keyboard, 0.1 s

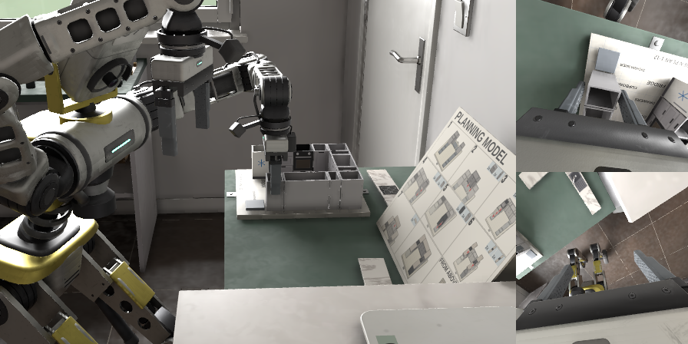R -106 318 886, 0 100 0, -30 0 -95, 110. L 35 577 1281, 0 100 0, -5 0 100, 60. Base. Camera 648, 0 40 92, 100 0 0

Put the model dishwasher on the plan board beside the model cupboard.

L> r8
